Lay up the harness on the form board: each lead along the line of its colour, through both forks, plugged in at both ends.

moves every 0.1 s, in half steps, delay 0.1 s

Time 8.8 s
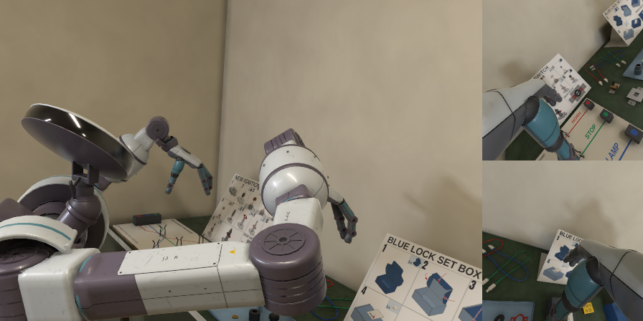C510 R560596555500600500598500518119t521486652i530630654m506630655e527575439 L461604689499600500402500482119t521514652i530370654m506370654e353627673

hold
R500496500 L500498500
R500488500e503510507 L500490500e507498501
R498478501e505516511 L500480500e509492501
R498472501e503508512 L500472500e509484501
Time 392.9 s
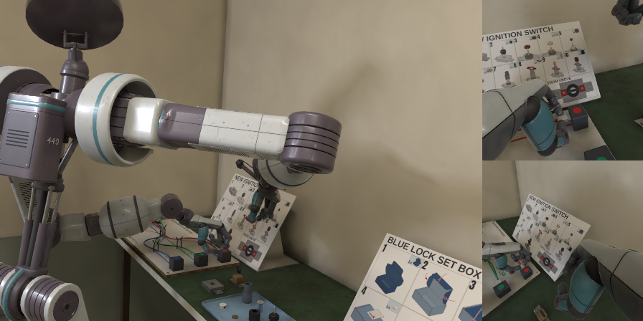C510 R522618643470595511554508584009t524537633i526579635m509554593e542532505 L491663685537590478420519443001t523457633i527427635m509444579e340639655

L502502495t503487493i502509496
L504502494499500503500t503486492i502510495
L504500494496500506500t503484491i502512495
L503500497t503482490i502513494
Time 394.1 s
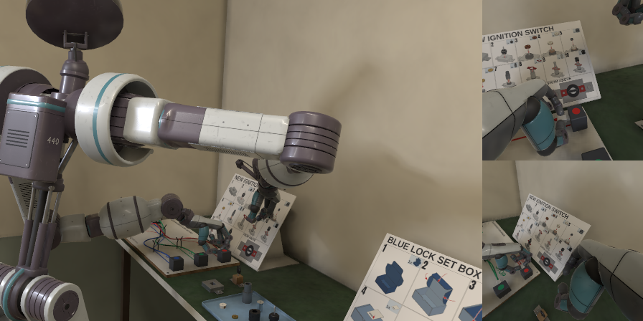C510 R522618643470595510554508584009t524537633i526579635m509554593e542532505 L492663685537591479421518441000t522456633i529427634m509444579e342640653

L508502483
L510502483
L511500480507502501500t504483491i501515491
L511498480513500501500
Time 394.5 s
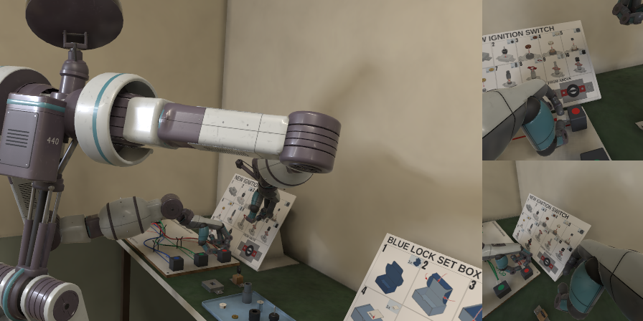C510 R522618643470595510554508584009t524537633i526579635m509554593e542532505 L492663684536591481421519441000t521456632i528427634m509444579e342640653

L509500481511498500500
L507502482503496497500
L508502483496494495500
L508504483491496495500
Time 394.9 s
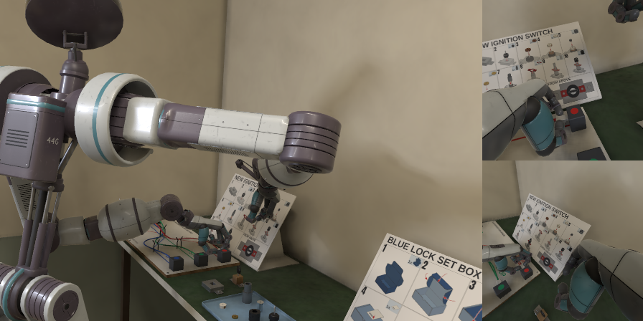C510 R522618643470595510554508584009t524537633i526579635m509554593e542532505 L492663684539591483424521438000t520455632i527426634m509444579e342642650

L509504485490500498500
L509506485488504498500
L509504485489506500500
L510504487493508503500
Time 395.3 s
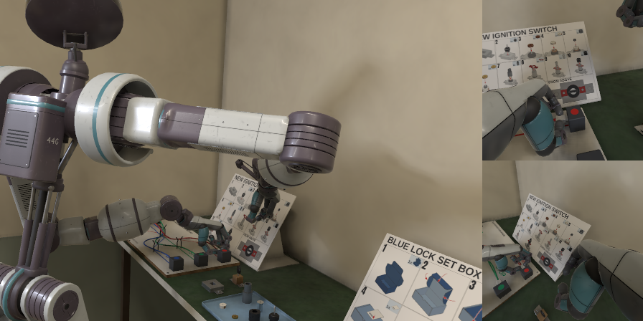C510 R522618643470595510554508584009t524537633i526579635m509554593e542532505 L492664684538589474423516439000t520455632i527427634m509444579e342641652

L510502487497510503500
L510500487502510504500
L510500487508506503500
L509498485511504504500
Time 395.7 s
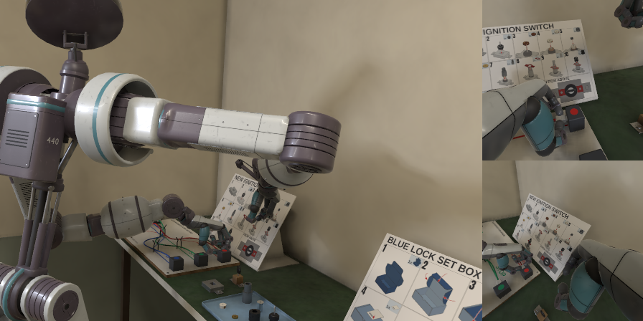C510 R522618643470595510554508584009t524537633i526579635m509554593e542532505 L492664684535590474419515443000t520455632i527427634m509444579e343639656

L509498485512502503500
L509498485513500501500
L506498484511496500500e503506486
L506498484505494502500
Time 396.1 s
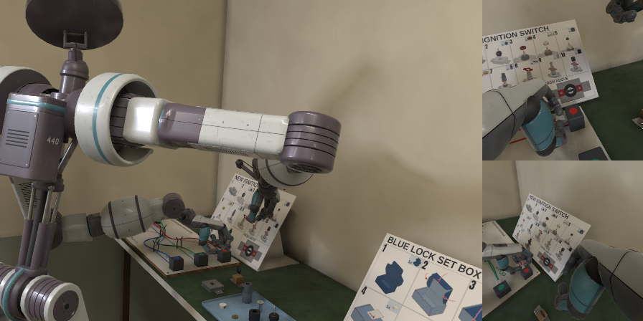C510 R522617643470595511554508584009t524537633i526579635m509554593e542532505 L492663684534592482420518443000t520455632i527426634m509444579e343639655

L507500486497496499500
L505502487493498494500
L506502489493500494500
L506502489
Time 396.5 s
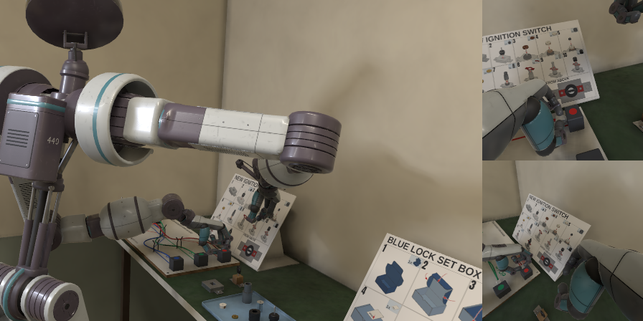C510 R522618643470595511554508584009t524537633i526579635m509554593e542532505 L492663683536591478421517441000t520455632i527427634m509444579e342640653

hold
hold
hold
L504502494t503492496i501508496
L499502498500500500500t500499500i500501500
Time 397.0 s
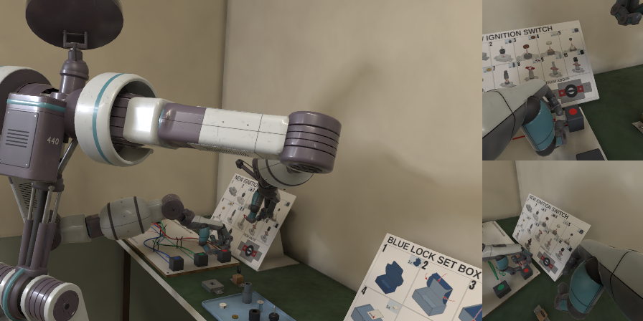C510 R522618643470595511554508584009t524537633i526579635m509554593e542532505 L492663683537590478421517441000t520456632i527427634m509444579e342640654

Lt500501500i500499500
L499504498
L500504500499498503500t500501500i500499500
L499502503498496505500t500502500
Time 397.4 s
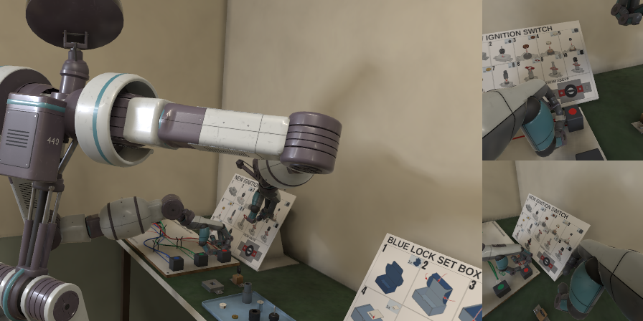C510 R523618643470595511554508584009t524537633i526579635m509554593e542532505 L492664683536591478422516440002t520457632i527425634m509444579e342640653

L497500503498496505500t500504500i500497500
L497500503497496503500t500504500i500497500
L499500503497494503500t500502500
L498500501498494505500t502502500m500501506
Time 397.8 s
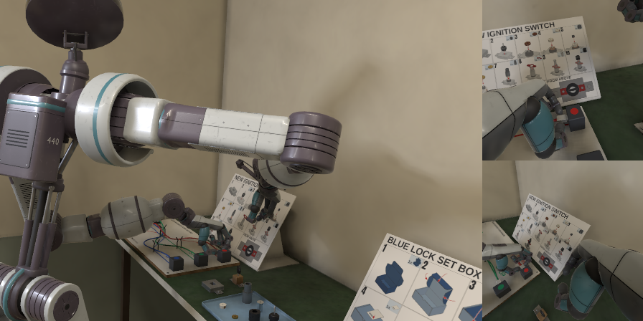C510 R522618643470595511554508584009t524537633i526579635m509554593e542532505 L492664684534591477424512436007t520461632i527422634m509444579e344640653

L498500501t503501501m500500507
L499498503499496503500t503501501i499500501m500500507
Lt502501501m500500507
Lt502500500m500501506
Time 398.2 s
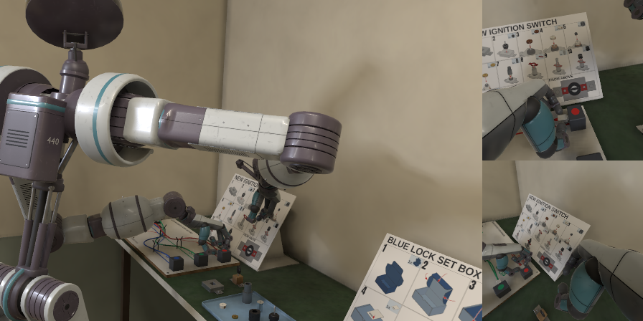C510 R522618643470595511554508584009t524537633i526579635m509554593e542532505 L491663684533592477425510435009t523462633i526421635m509444588e345640652

Lm500501505
Lt501500500m500500502
Lt500498500i500502500m500500502
Lt500495500i500505500m500500501
Li501505500
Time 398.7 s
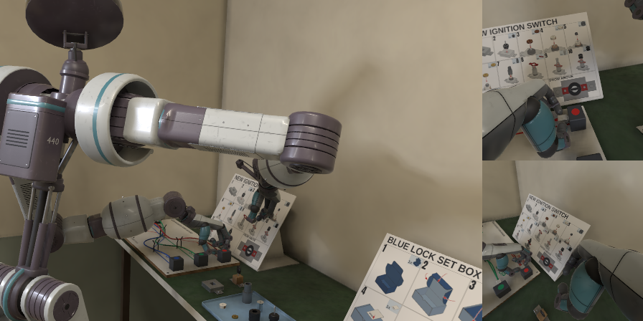C510 R522618643470595511554508584009t524537633i526579635m509554593e542532505 L491663684533592477425511435007t524461633i526422636m509445593e345640652

Li500505500
Lt500498500i500501500
Lt500500499i500502499
Lt501497498i501505497m500500497
Lt501493496i502509495m500501496
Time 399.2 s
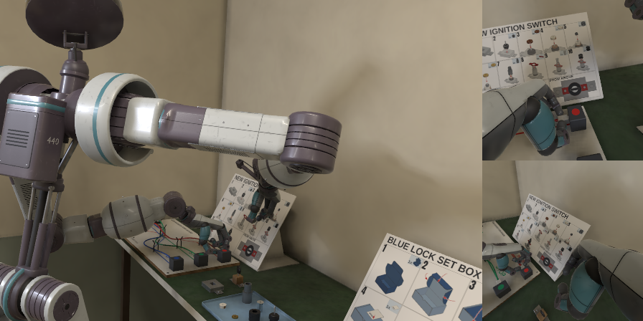C510 R522618643470595511554508584009t524537633i526579635m509554593e542532505 L491663684533592477425511435002t524458633i527426636m509445593e345640652

hold
Lt501492496i502509496m500500496
Lm500500496
Lm500500496
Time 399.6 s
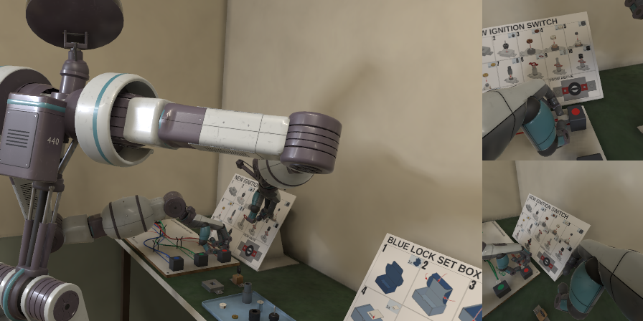C510 R522618643470595511554508584009t524537633i526579635m509554593e542532505 L491664684533592477425510435000t524457632i528428635m509446587e345640652

Lt501492497m500500496
Lm500500496
hold
Lm500500497
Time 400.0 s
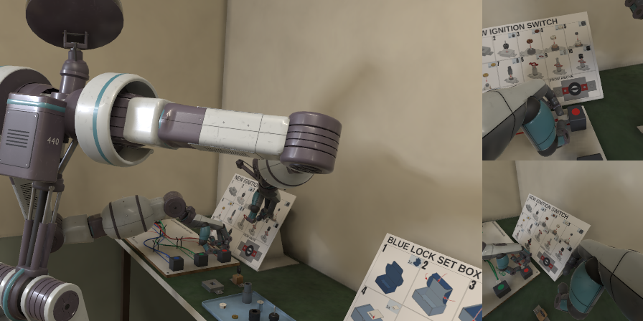C510 R522618643470595511554508584009t524537633i526579635m509554593e542532505 L491664684533592477425510435000t524457633i528428635m509446582e345640652

hold
Lm500499498
hold
Lt501490495i501511495m500499499
L501500497t502484492i502516491
L504500494i503517491
L504500494t503482491
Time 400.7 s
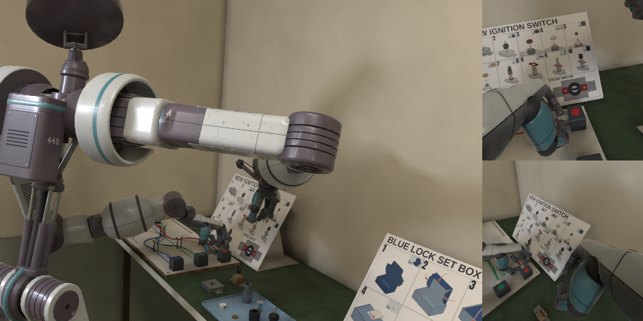C510 R522618643470595511554508584009t524537633i526579635m509554593e542532505 L492663684533592477425510435000t524457633i527428635m509445579e345640652

L505500491i504518490
L506500489
L508500488
L507498486507502501500
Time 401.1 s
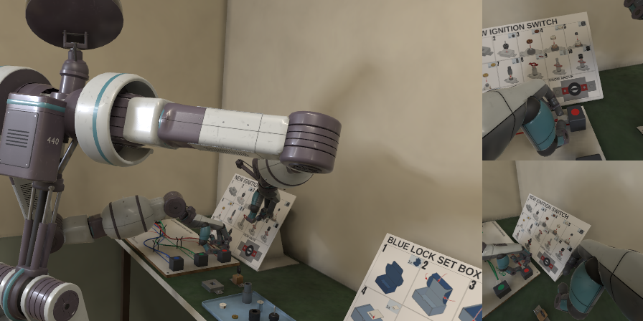C510 R522618643470595510554508584009t524537633i526579635m509554593e542532505 L492663684533592477425510435000t523456633i527428635m509445579e345641652

L505498487512500503500
L504498489509496501500
L504500489501494497500
L504502489494496496500
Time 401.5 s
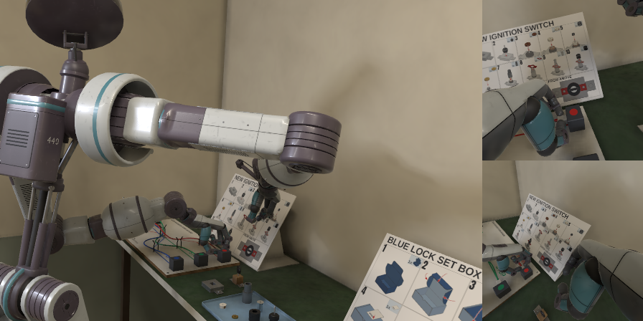C510 R522618643470595510554508584009t524537633i526579635m509554593e542532505 L492663684533593483427514433000t523456633i527427636m509445579e345642649

L504502489491496495500
L505504491489500496500
L505504491488504498500
L505502491489506500500
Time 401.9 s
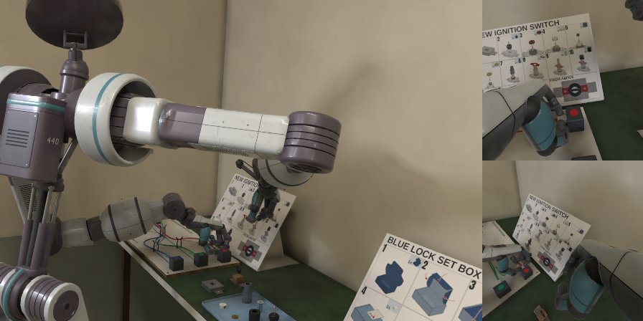C510 R522618643470595511554508584009t524537633i526579635m509554593e542532505 L492664683535591477427511432000t523456633i527427636m509445579e345641650

L507502491490506502500
L507502491495508504500
L507502491502510506500
L509500490507508506500
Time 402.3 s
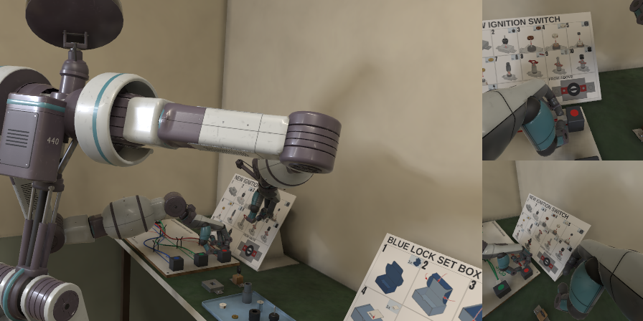C510 R522618643470595510554508584009t524537633i526579635m509554593e542532505 L492664683532590471424507435000t523456633i527427636m509445579e346640654

L509498490509504505500
L506498489512500502500
L506498489513498501500
L506498489510496502500
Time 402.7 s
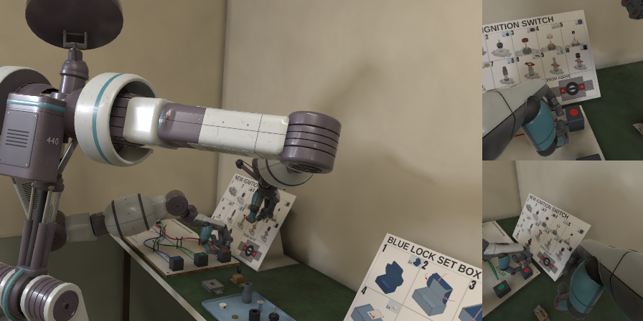C510 R522618643470595510554508584009t524537633i526579635m509554593e542532505 L492663684530593477423509437000t523456633i527427636m509445579e346640653

L506498489504494500500
L506500489497496497500
L506502489491500495500
hold
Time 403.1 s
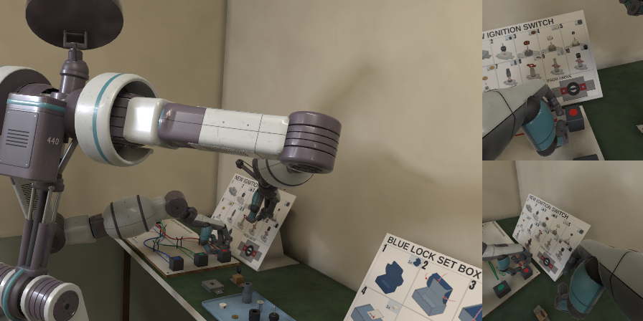C510 R522617643470595511554508584009t524537633i526579635m509554593e542532505 L492663683531593479425510435000t523456633i527427636m509445579e346641651

hold
hold
hold
L506500489499500498500
hold
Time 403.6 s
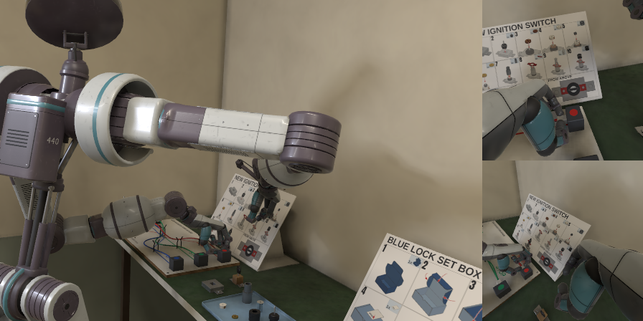C510 R522618643470595510554508584009t524537633i526579635m509554593e542532505 L492663683532592477425510434000t523456633i527427636m509445579e346641651

hold
L504500494t506483491
L501500497
L498500501
L497500503
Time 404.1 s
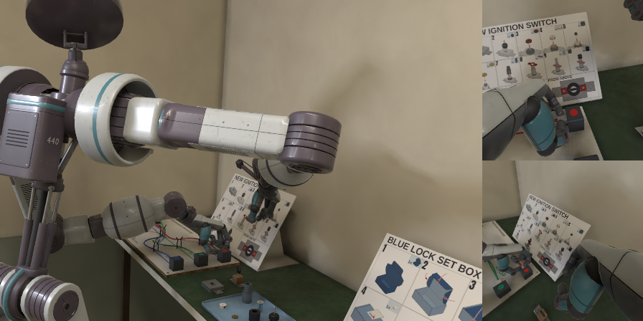C510 R523618643470595511554508584009t524537633i526579635m509554593e542532505 L492663683533591476425510435000t523456633i527428636m509445579e345641652

L497500503
hold
L499500503
hold
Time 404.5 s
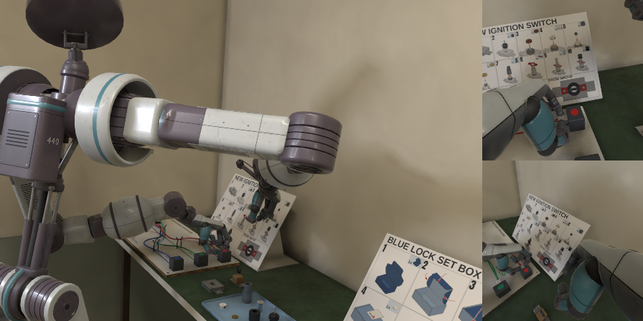C510 R523618643470595511554508584009t524537633i526579635m509554593e542532505 L492663684533592477425510435000t524457633i527428636m509445579e345640652

hold
Lt502491496i502509495
L500500500t499500500i500501500
Lt500501500i500499500
hold
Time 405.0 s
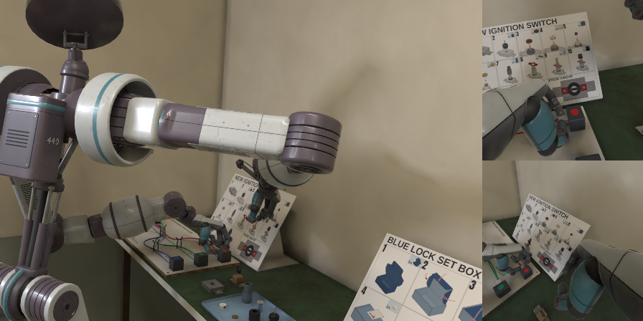C510 R522618643470595511554508584009t524537633i526579635m509554593e542532505 L492663684533592477425510435002t524458633i527426636m509445579e345640652

Lt500501500i500499500
L500498500i500499500
L499486503t500505500i499495500m500500501
L497468503t500508500i498491499m500501506e501492517
L494450507t500506500i499493499m500500507
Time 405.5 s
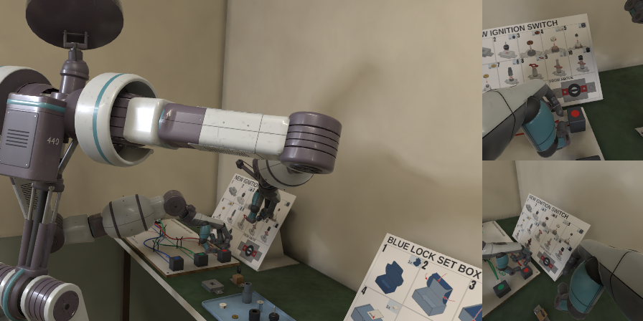C510 R522618643470595511554508584009t524537633i526579635m509554593e542532505 L491659684533592477425510435011t524464633i526420635m509445583e345640653

L493442509t500502500i500497500m500500507
L490446511m500500507e495480539
L486456513i500501500m500501506e488480542
L476468521501500502500
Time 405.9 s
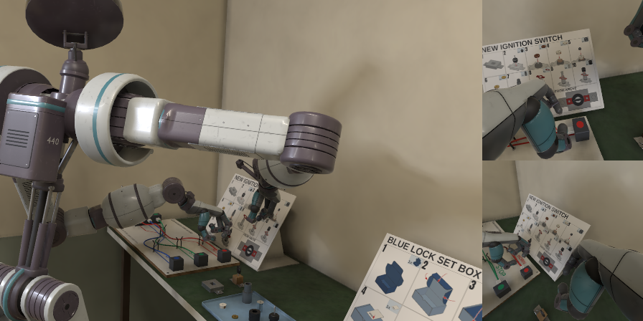C510 R522618643470595511554508584009t524537633i526579635m509554593e542532505 L489648687533592477425510434012t524465633i526419635m509446591e344636660

L464478528499498503500m500500502
L449480539500496504500
L436484549501494506500
L430484554501494506500
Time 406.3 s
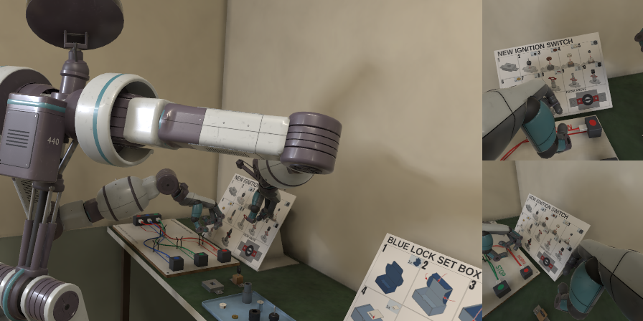C510 R522618643470595511554508584009t524537633i526579635m509554593e542532505 L477644697530593479428508432012t524465633i526419635m509446592e337634665

L429486557502494506500
L432488553501494506500
L434490550501492506500
L438490548500492504500
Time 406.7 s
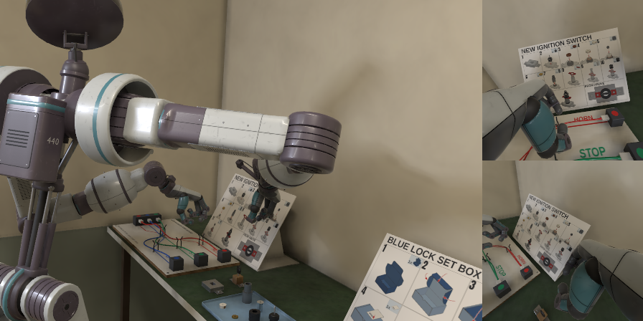C510 R522618643470595511554508584009t524537633i526579635m509554593e541532505 L462641708528594481431506428012t524465633i526419635m509446592e326631669

L439492546500494504500e454478520
L441492545501494506500
L445492543501494506500
L448492540500494504500
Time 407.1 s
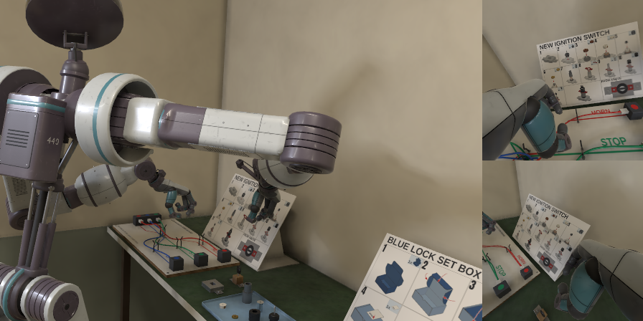C510 R522618643470595511554508584009t524537633i526579635m509554593e542532505 L451639717526595483434504425012t524465633i526419635m509446592e316627672

L449492539500494504500
L451494538500496504500
L453494538500496504500
L454494535500496504500
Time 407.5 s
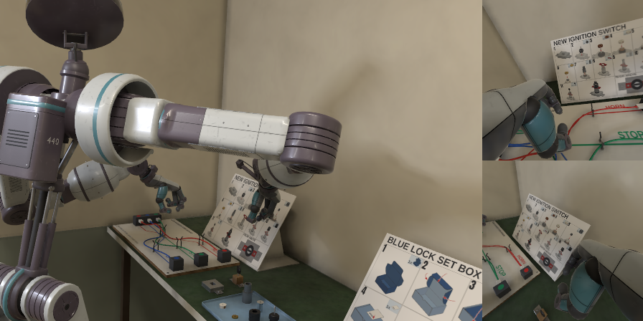C510 R522618643470595511554508584009t524537633i526579635m509554593e542532505 L440638725524596483437502423012t524465633i526419635m509446592e309623674

L458494533500494504500
L459496531500494504500
L462496529502496504500
L467496525502498504500
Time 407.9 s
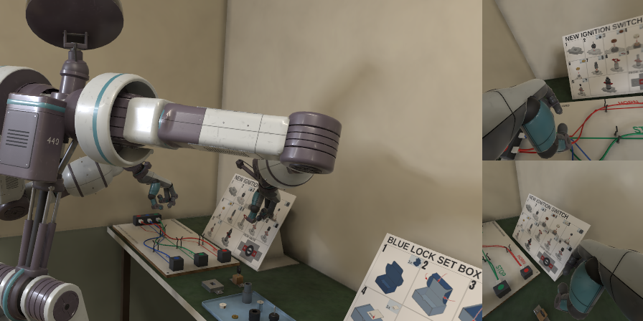C510 R522618643470595511554508584009t524537633i526579635m509554593e542532505 L431636732522596484440501420012t524465633i526419635m509446592e303620675

L474496520499498503500
L486498513
L495500504
hold
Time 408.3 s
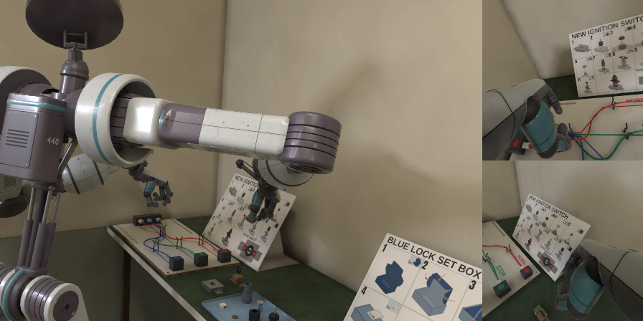C510 R522618643470595511554508584009t524537633i526579635m509554593e542532505 L427636735521597484440500420012t524465633i526419635m509446592e301619676

hold
hold
L503504497504496505500t500497500i500503500
L508508492508492509500t500498499i500502499
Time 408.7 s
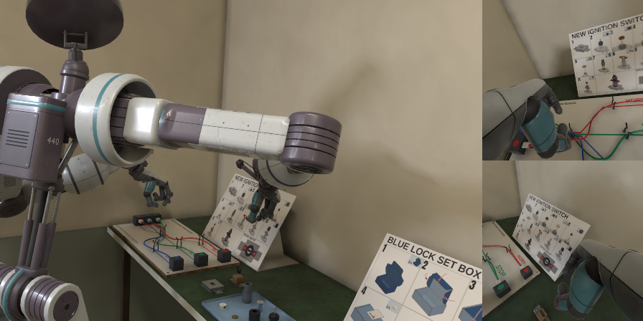C510 R522617643470595511554508584009t524537633i526579635m509554593e542532505 L427636735520597486441500419011t524464633i526419635m509446592e301619676

L512512486511490515500t501493497i501507497m500500497
L515516485514488518500t500499500i500501500m500500501
L516518482516486522500t500499500i500502500m500500501
L516520482516484522500t500496499i501505499m500500498
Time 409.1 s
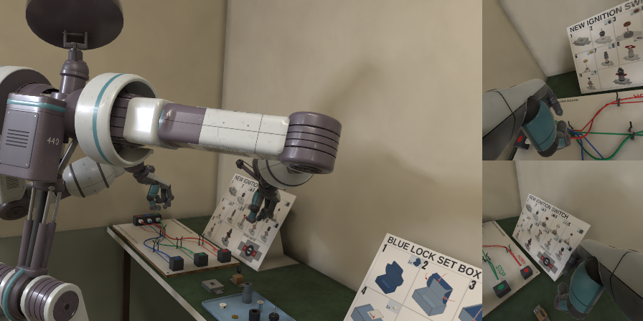C510 R522618643470595511554508584009t524537633i526579635m509554593e542532505 L429640732508600496449501414006t524461632i526423634m509446592e308622676

L516520482514484522500t500502501i500499501m500500501
L518524481512486523500t500502501m500500501
L517524484513486525500
L517526484513486525500
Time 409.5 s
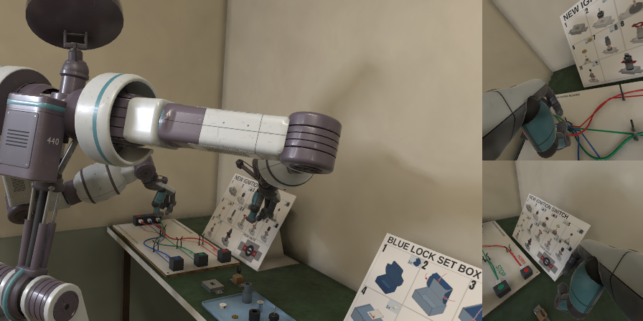C510 R522618643470595511554508584009t524537633i526579635m509554593e542532505 L432645729490599508460503409007t524462633i526422635m509446593e318624676

L517528484512488523500e549504507
L515530485511488521500
L514530487509488520500
L512534488508490518500
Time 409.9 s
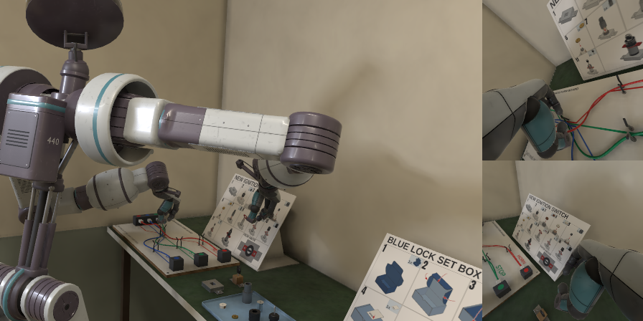C510 R522618643470595511554508584009t524537633i526579635m509554593e542532505 L435651726474596513468504405007t524462633i526422635m509446593e328626676

L509536492506494513500
L505532496501496508500
L501518497
L500506500501500502500
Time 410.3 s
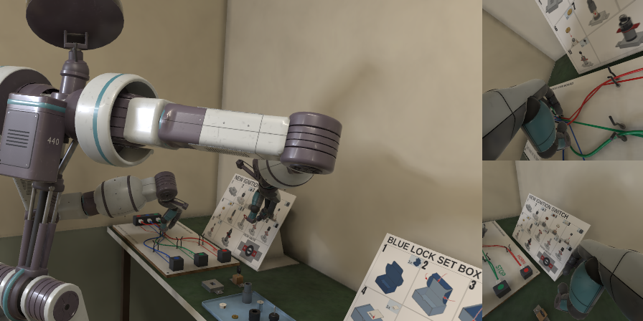C510 R522618643470595511554508584009t524537633i526579635m509554593e542532505 L435657725469594514470504405007t524462633i526422635m509446593e333627675

hold
hold
hold
L494508501500498500500
L487518501500496500500
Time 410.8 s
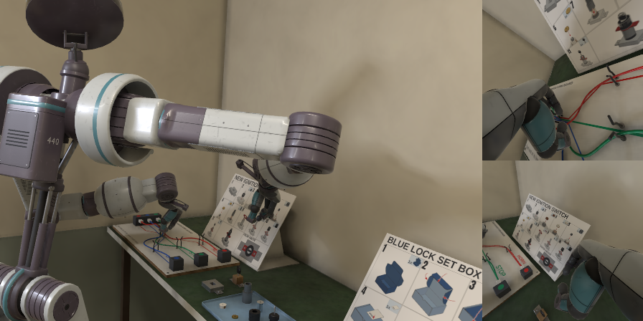C510 R523618643470595511554508584009t524537633i526579635m509554593e542532505 L435657726468594514470505405007t524462633i526422635m509446593e332627675

L485524500500496500500
L487522501500496500500
L492520501
L496518502e491498499
